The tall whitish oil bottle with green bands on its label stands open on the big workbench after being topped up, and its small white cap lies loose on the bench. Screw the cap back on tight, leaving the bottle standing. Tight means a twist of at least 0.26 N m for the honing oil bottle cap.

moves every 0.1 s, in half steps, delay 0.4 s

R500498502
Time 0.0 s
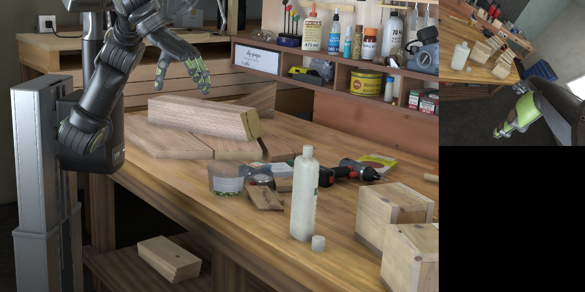C517 R480572575500600500598500480084t516498613i525600610m507602614r489602610l471598591e440564641

hold
R504502502498498500500
R512506502498494500500
R522510499496490498500
R532514497494488498500e500500494
R540520495492484498500e500500494
R550524496490480496500e502502492
R560528498488476494500e506504490
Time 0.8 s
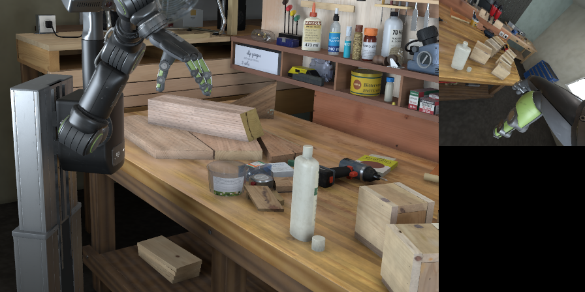C517 R481573575500600500598500482084t516498613i525600610m507602614r489602610l471598591e440564641

R568530502486474495500e506506490
R578534505484470493500e506506488
R584536511482468489500e506506488
R593534519482466487500e508506488
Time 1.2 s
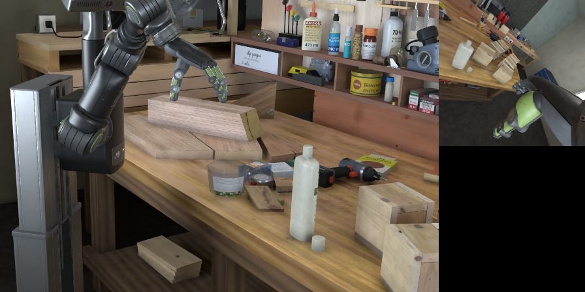C517 R490577573502600494600498494084t516498613i525600610m507602614r489602610l471598591e441564639

R599532528481464483500e508506488
R605530538481462481500e507506486
R610528548479462477500e507508486
R612520558479464473500e506508488
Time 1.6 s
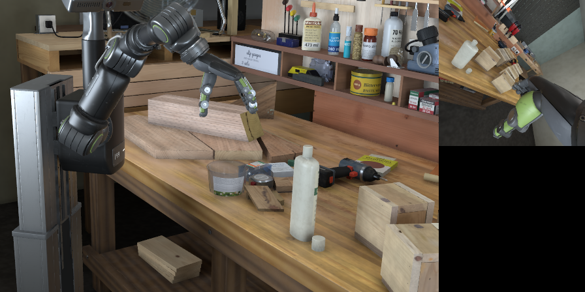C517 R509585574511598483598492519084t516498613i525600610m507602614r489602610l471598591e443566636

R615510570479464467500e506508488
R611496582479466463500e506506488
R607484592478466459500e506506488
R600470598480470457500e503506486
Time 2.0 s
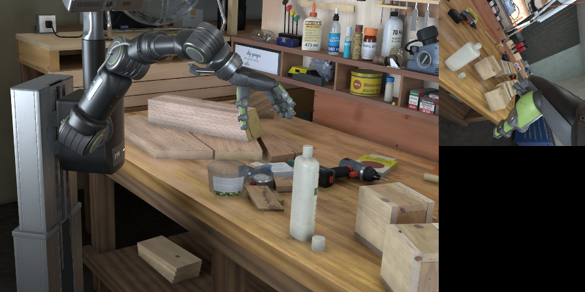C517 R528590581528593476589484542084t516498613i525600610m507602614r489602610l471598591e444567634

R592454605482474455500e503506486
R580436607484480453500e503506486
R568420606486484450500e502506488
R554404600490490448500e499504486
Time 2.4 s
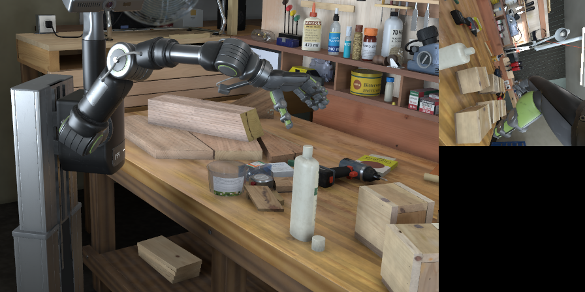C517 R551589597555579473571472564084t516498613i525600610m507602614r489602610l471598591e446569632

R535398587498496450500e497504482
R518408559522500455500
R503446518555502470500
R491492480578502487500e481520431
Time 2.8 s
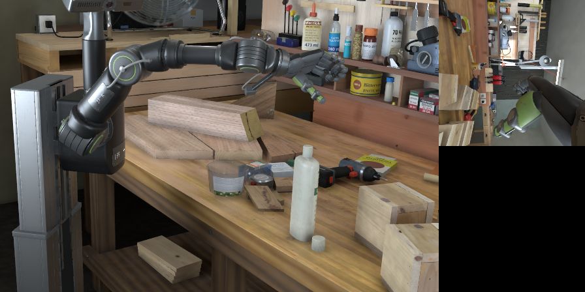C517 R569573619583550475548458577084t516498613i525600610m507602614r489602610l471598591e447570629

R487524462584502501500e477522429
R485538467582500509500
R487546486581502519500e484530443
R497558516569504535500e495528462
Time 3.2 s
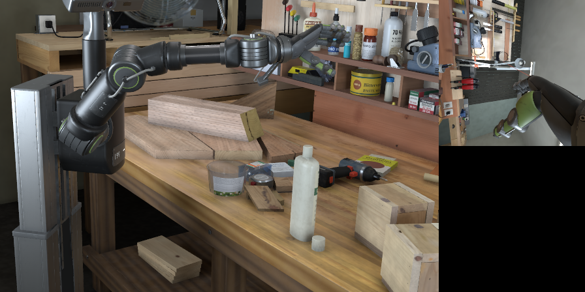C517 R571561626592537484538433563084t516498613i525600610m507602614r489602610l471598591e445571623

R505560538548506548500e509524484
R507554538524506549500e520518497
R501544524508506546500e520518499
R492536500500506542500e518518497
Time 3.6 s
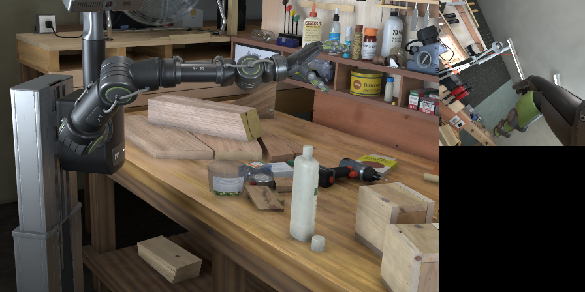C517 R569569621588548506546413517084t516498613i525600610m507602614r489602610l471598591e441576610

R481532483495506540500e516520495
R475530477495502538500e514520493
R471528477495498534500e512520492
R469526477497496532500e510518492
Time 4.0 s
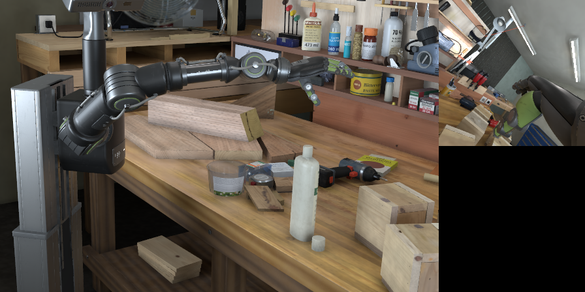C517 R570582626566574512575434501084t516498613i525600610m507602614r489602610l471598591e445581608

R465526479499494530500e508516494
R465522483499492528500e508514496
R466520487499490526500e508514498
R468516489501490522500e506512496
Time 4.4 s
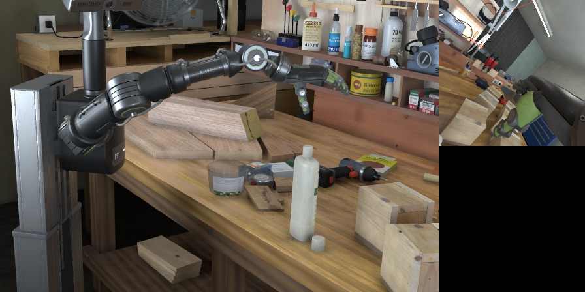C517 R565588621548587510588452502084t516498613i525600610m507602614r489602610l471598591e447584607

R470516491503490518500e504510496
R474510493503492516500e504510498
R478508497500494512500
R484506499500496510500
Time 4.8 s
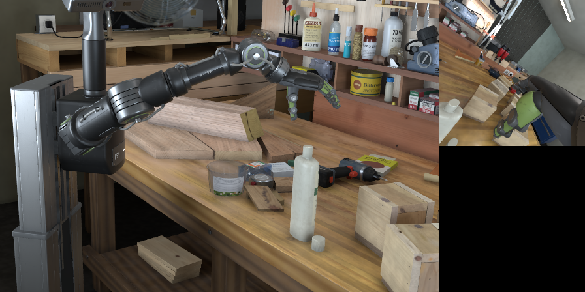C517 R558593618530595512595469507084t516498613i525600610m507602614r489602610l471598591e449587606

R488504500500496506500
hold
hold
hold
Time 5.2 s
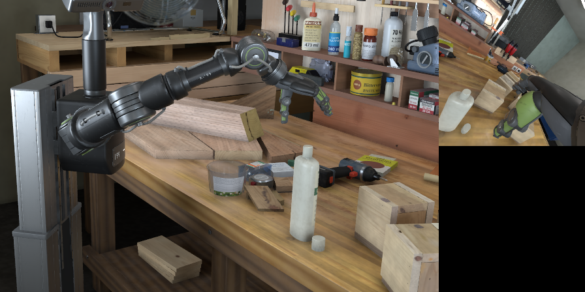C517 R553595616520597514597478512084t516498613i525600610m507602614r489602610l471598591e449589605

hold
hold
R496496504
R496496506
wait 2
R500500502
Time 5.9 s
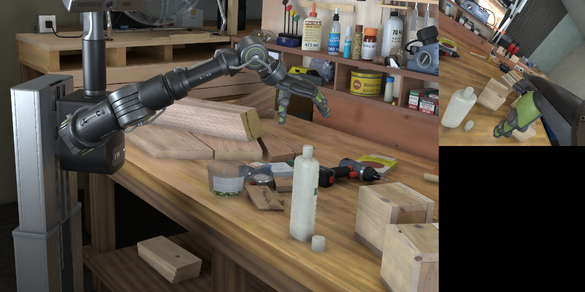C517 R552596616518597515597480513084t516498613i525600610m507602614r489602610l471598591e449589605

R504520500498500500500t500506500i500495502m500494500r500494501l501496502
R510544498498500502500t500512500i500490503m500488500r500489501l501492504
R516572495496498504500t500512500i500490503m500488500r500492501
R522588493494498504500t500502500i499500500m500501500l500497502
R526602493494498504500t500510500i500496501m500498500r500496500l500497501
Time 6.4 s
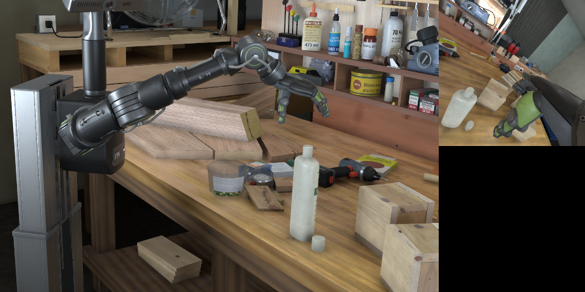C517 R552595616518597515597480513084t516498613i525600610m507602614r489602610l471598591e449589605

R528608493494498506500t500501500i500498501m500497500r500498500l500499500e518540497
R528612495494498506500t500503500i500496501m500496500r500497500l500498501e524544501
R528612497492498504500t500503500i500498501m500499500e522544503
R528612503492498504500t501517498i500492501m500496500e526542511
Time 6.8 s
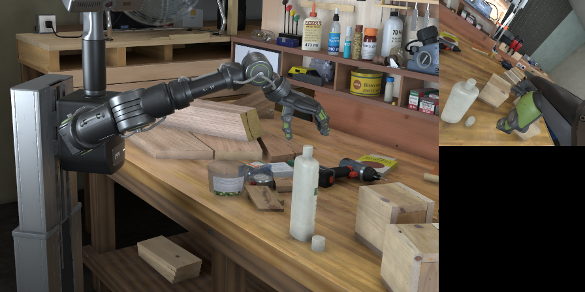C517 R555611614515598512597483515069t516508614i525593612m507593615r489592611l471591594e451595603

R528610509494498504500t500501500i500498500m500499500e533542519
R531610519494498506500t500496500i500501500m500499500e535546531
R531608525492498504500
R529594531492498504500
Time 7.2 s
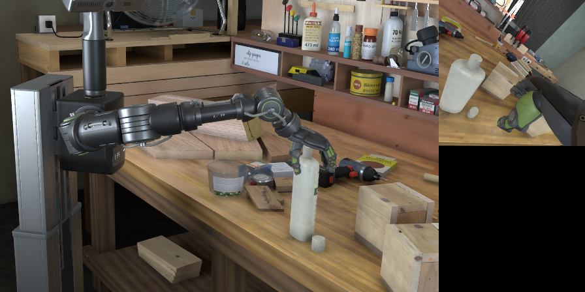C517 R561631613511599508598487517061t516512614i525588613m506590614r489589611l472587596e455601603

R525576533
R519558533496500502500
R513542530496500502500
R507520520
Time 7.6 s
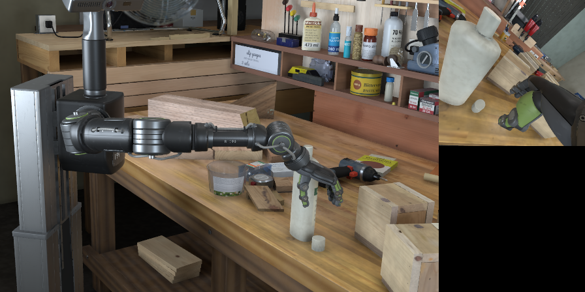C517 R567654615507600504598492519058t516514614i525587613m506588614r489589611l472588596e462610609

hold
hold
hold
hold
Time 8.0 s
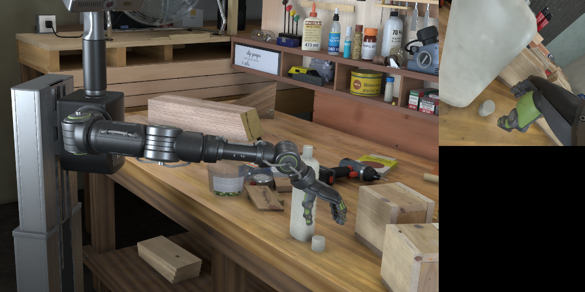C517 R571667621505600501598495520060t516512614i525588613m506588614r489589611l472588596e467616617

R493522514t500502500i500497501m500498500r500498500l500498501
R489548524t500504500i500495501m500495500r500495500l500496501
R487566524t500505500
R493564516i500497501m500495500r500495500l500497501
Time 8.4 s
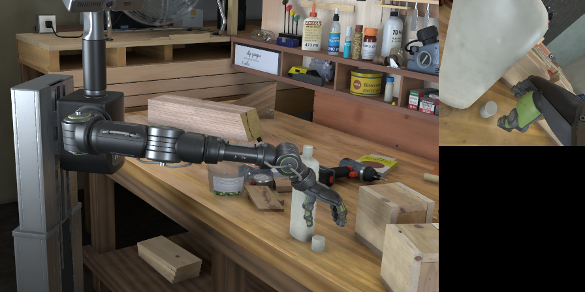C517 R571668622505600501598495519060t516512614i525588613m506588614r489589611l472588596e468617618

R494552510t500502500i500499500m500499500
R496536506t500507499i500497500m500498500
R498518502t500501500i500501500m500499500
Rt500507499i500498500m500497499
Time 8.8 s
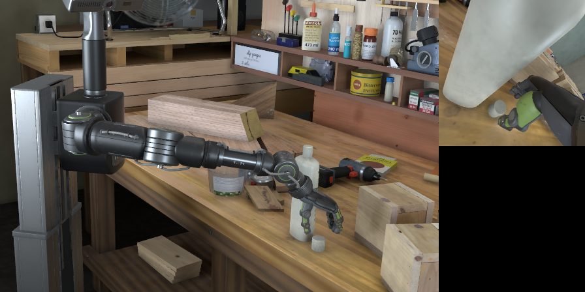C517 R570676625505600501598495519053t516515614i525584614m506585614r489585611l472584597e467619617

Rt500498500i500501500m500499500
Rt500502500i500499500m500497500r500497500l501498501
Rt500503500i500498500m500495500r500495500l501496501
Rr500495500l501495501
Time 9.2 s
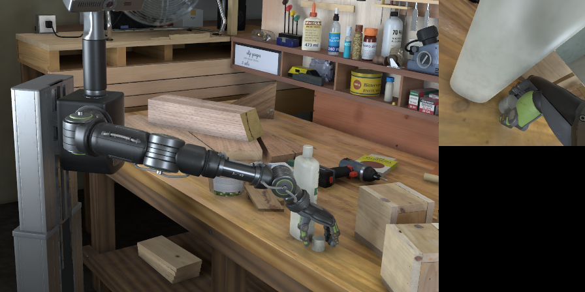C517 R570684626505600501598495519046t516520613i525582614m506582614r489582611l471583597e467623618

Rt500504500m500495500r500495500l500495501
Rt500503500m500495500r500495500l500496501
Rt500503500r500495500l500496501
Rt500503500i500505500m500495500r500495500l500496501
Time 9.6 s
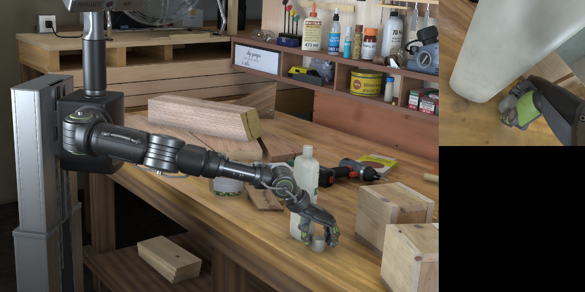C517 R570684626505600501598495519041t516522613i525580614m506578614r489579611l472579598e467623618

Rt500503500m500495500r500495500l500496500
Rt500501500m500498500r500495500l500495500
Rt500504499i500498500m500500499r500502500l500502500
Rt501509497i500495500m500499499r500503500
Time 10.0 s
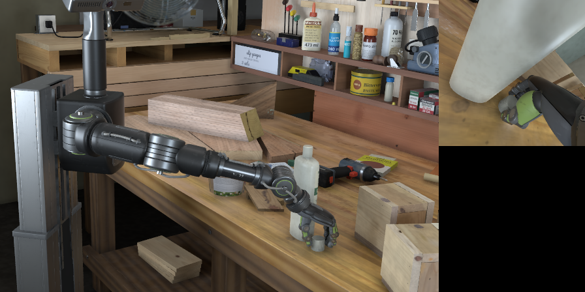C517 R570684626505600501598495519034t516526613i525579614m506573614r489573611l472575599e467623618

Rt501512497i500494500m500497499
hold
Rt500508498i500497500m500494499
Rm500492498
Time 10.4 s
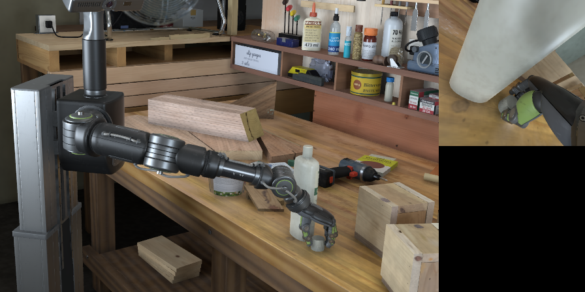C517 R570684626505600501598495519034t517527613i525582614m506572614r489570611l473570599e467623618

Rt500508498i500497500r500499500
Rl500499500
Rt500509497m500492498
R498492502t500510497m500492498
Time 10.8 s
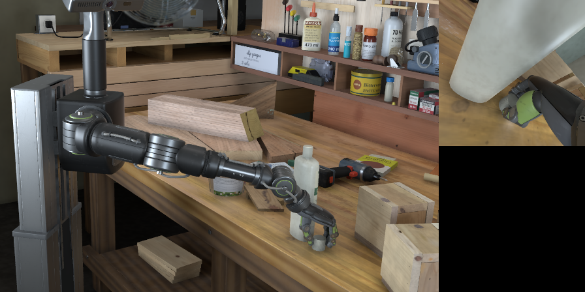C517 R570684626505600501598495519028t517531612i525577614m506573615r489572611l472574599e467623618

R498480502e500488500
R498464502e500470500
R498454502e500458502
R496456502e502456500
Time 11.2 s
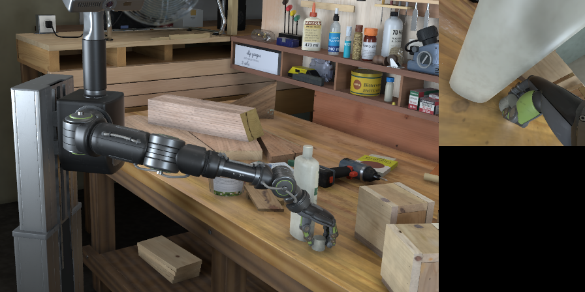C517 R570684626505600501598495519028t517531612i525576614m506573614r489572611l472572599e467623618

R498466502e500468502
hold
hold
hold
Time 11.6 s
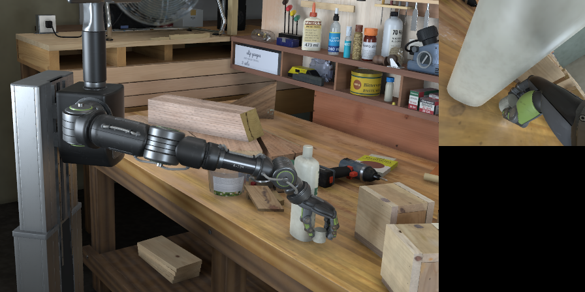C517 R570677626505600501598495519028t516531612i525576614m506573614r489571611l472572599e467618618

hold
hold
R500474494
R503450486
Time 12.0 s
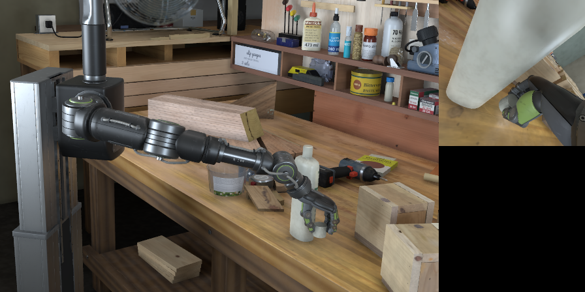C517 R570674626505600501598495519028t516531612i525576614m506573614r489571611l472572599e467614618

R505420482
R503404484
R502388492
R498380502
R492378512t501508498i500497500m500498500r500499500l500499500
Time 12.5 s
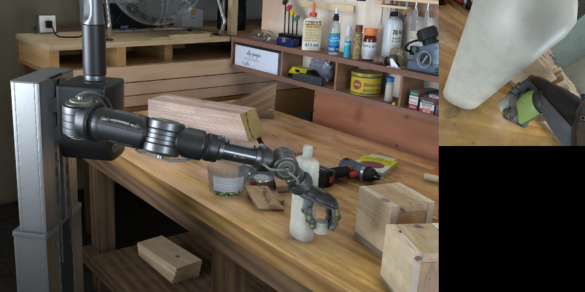C517 R570668624505600501598495519028t516531612i525576614m506573614r489571611l472572599e467610617

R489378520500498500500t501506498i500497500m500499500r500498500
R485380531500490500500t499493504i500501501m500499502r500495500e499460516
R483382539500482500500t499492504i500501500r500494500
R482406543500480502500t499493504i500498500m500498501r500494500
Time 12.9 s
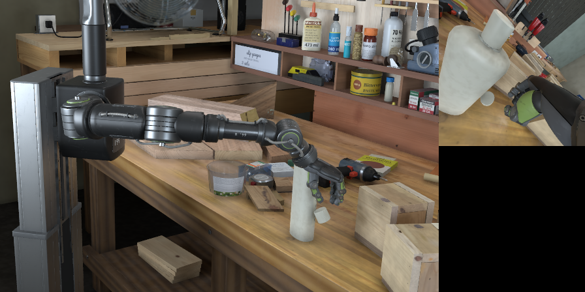C517 R571646622505600501598495519015t517539610i525575614m506566613r489571611l472572599e467600617

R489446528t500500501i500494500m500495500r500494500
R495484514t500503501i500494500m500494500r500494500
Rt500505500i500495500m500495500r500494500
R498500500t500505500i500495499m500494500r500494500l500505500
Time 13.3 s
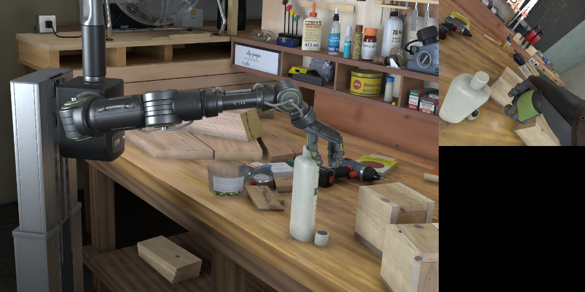C517 R569626627505600501597495525017t516537612i525575614m506565614r489567611l472571599e466594620

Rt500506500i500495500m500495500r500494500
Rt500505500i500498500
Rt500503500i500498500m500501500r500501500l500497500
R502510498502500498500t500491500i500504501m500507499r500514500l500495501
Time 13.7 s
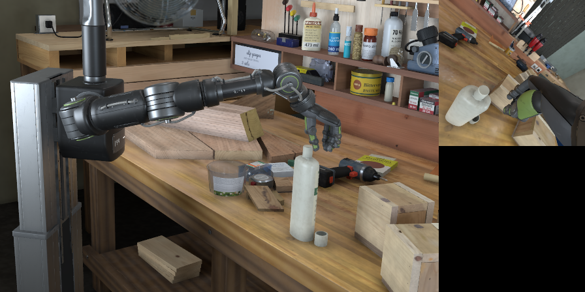C517 R568619631504600502595495530010t516537614i525567613m506560615r489560612l472571599e467591623

R510528490504500498500t500482500i500510501m500518499r500515500l500499500
R515552485508500496500t500480499i500515501m500520500r500518500l500506499
R518568487512500496500t500481499i500517500m500521500r500516500l500510498
R512576490514502493500l500509498
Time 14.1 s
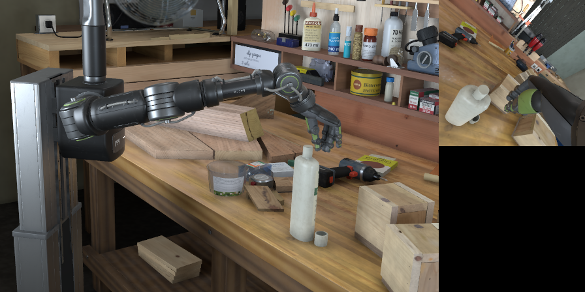C517 R567619631504600502595495530000t516543614i525563613m506555615r489555612l472575599e467591623

R508576494512502494500r500509499
R502568500510500494500m500503500
R500558504510500496500
R498536506t500499500r500501500l500499500
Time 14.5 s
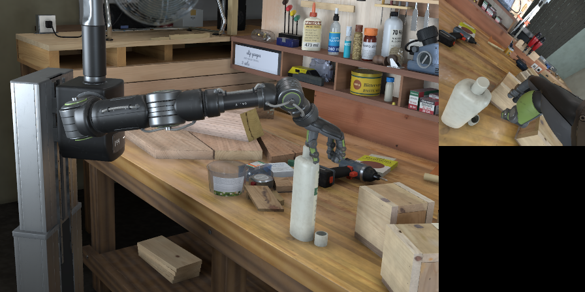C517 R570628628507600507595492530035t516524613i525575614m506576614r489575612l472578598e468597622

Rl500499500
hold
hold
R498500502
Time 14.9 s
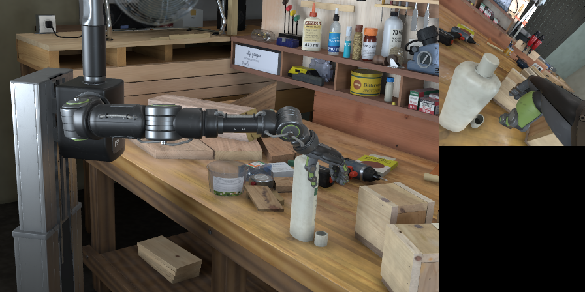C517 R572644627510598515595486528047t516518613i524579614m506583614r489583611l472583597e467604617

R498510502e498516498
R498524502e498530498
R498540502e498538498
R498534502e498530500
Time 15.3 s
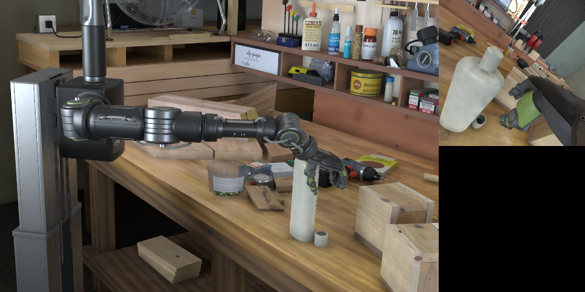C517 R572645627511598516595485528048t516517613i524579614m506583614r489584611l472582597e467604616

R498532504e498532500
R498530502e498536500
R498532502e500542502
R498532500e498530502
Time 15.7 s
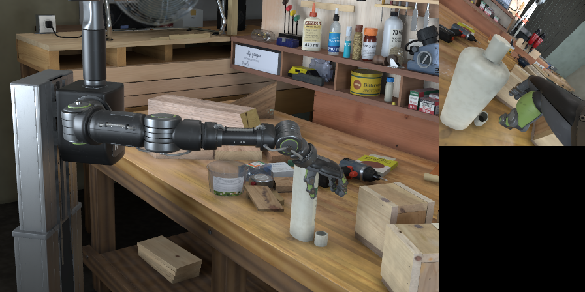C517 R572651627510598516595485528048t516517613i524579614m506583614r489584611l472582597e467609616

R498536502e498534500
R498528502e498532500
R498534504e498538500
R498526502e498526502
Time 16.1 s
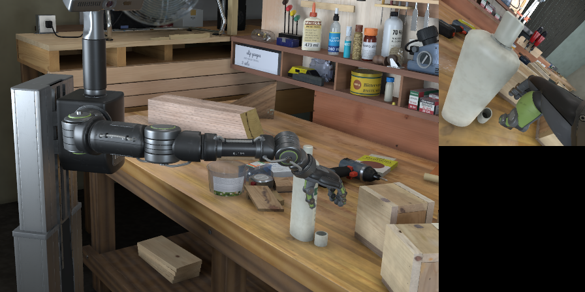C517 R572657627511598516595485528048t516517613i524579614m506583614r489584611l472582597e467616616

R498532502e498530502
R500528502e498538502
R498524504e498532500
Re498518500
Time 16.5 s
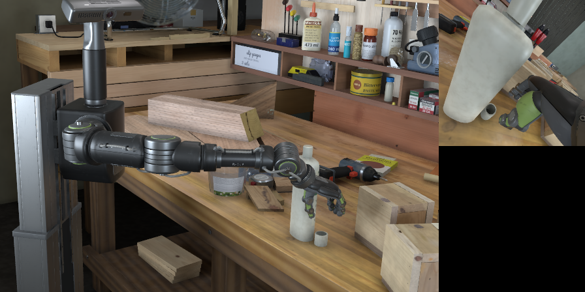C517 R572664628510598516595485528048t516517613i524579614m506583614r489584611l472582597e467623616

Re498506502
hold
hold
hold
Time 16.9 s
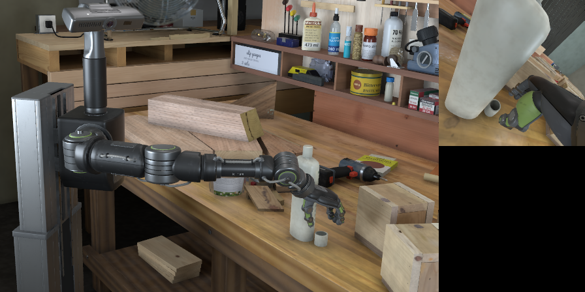C517 R572670628510598516595485528048t516517613i524579614m506583614r489584611l472582597e467629616

R500514506t500501500i500502500m500499500r500499500l500499501
R502530512
R503548518
R503552522r500499500l500501500
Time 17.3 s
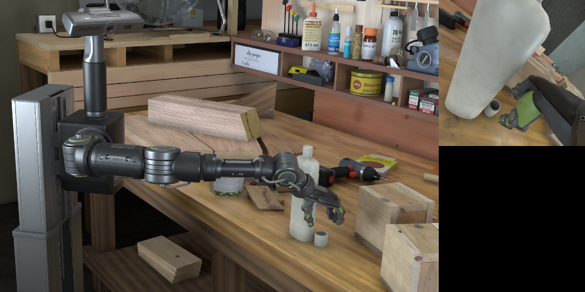C517 R572669628511598516595485528048t516517613i524579614m506583614r489584611l472582597e467630616

R503552522
R503540520
R501530514
R500518512
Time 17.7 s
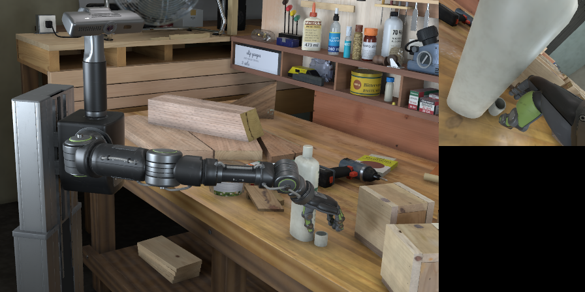C517 R572676630510598516595486528048t516518613i524581614m506582614r489583611l472581598e467632617

R498508506
R498502504
hold
Rt500503500i500497500m500497500r500497500l500498501
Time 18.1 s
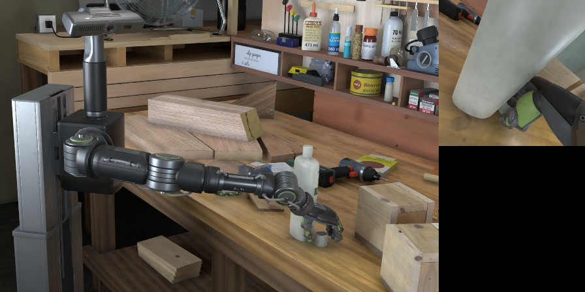C517 R573684633510598516595485528048t516518613i524581614m506582614r489582611l472582597e468636619

Rt500505500i500495500m500495500r500495500l501496501
Rr500495500
Rt500504500m500495500r500495500l500497501
Rt500504500m500495500r500495500l500496501
Rt500504500m500495500r500495500l500495501
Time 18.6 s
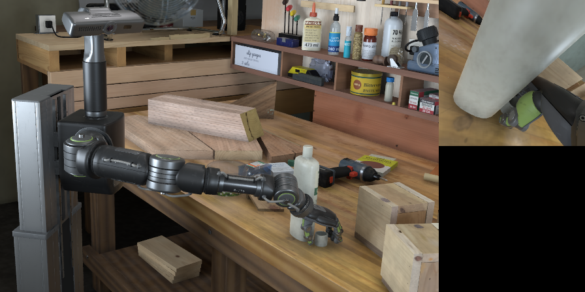C517 R573685633510598516595485528045t516519613i524579614m506581614r489581611l472581598e468636619

Rt500504500i500499500m500495500r500495500l500495501
Rt500504500m500495500r500495500l500495501
Rt500504500m500495500r500495500l500495500
Rt500499500m500501500r500495500l500495500
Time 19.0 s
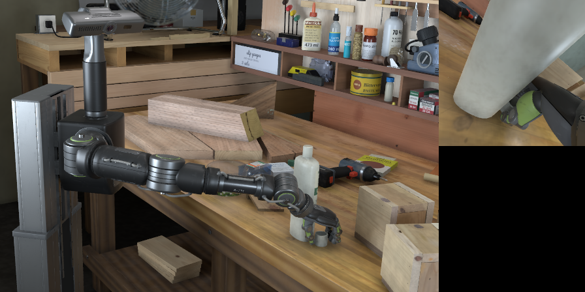C517 R573685633510598516595485528035t516524613i524576614m506575614r489575611l472577599e468636619

Rt500506498i500501500m500499499r500501500l500501500
Rt501516495i500496500m500496498l500502500
Rt502525492i500491500m500492498
Rt503524492i500489499m500491498
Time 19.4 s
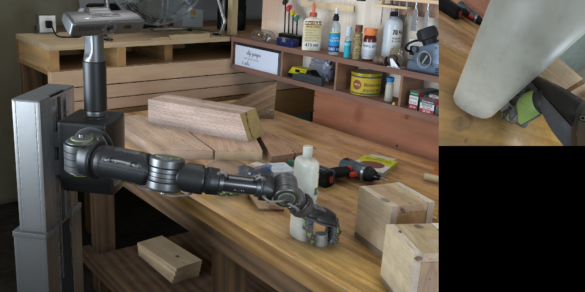C517 R573685633511598516595485528031t516526614i524576614m506571615r489569611l472570599e468636619

R498496502t503520493i499490499r500499500l500499500
R498492494t503516495i499494499m500492498
R495484486t503518495i499496500m500494499
R493470476t503519494
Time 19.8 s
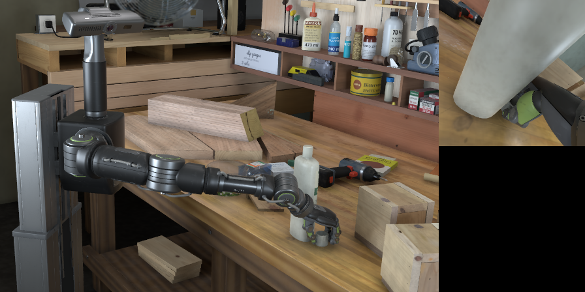C517 R573685633510598516595485528028t516530613i525576614m506572614r489570611l472571599e468636619

R493462472
R495472482
R498486494
hold
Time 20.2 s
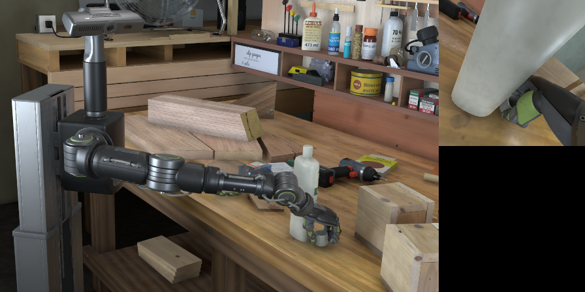C517 R573683631510598516595485528028t516528613i525573614m506570614r489569611l472570599e468636619

R498498502
hold
hold
R498494502
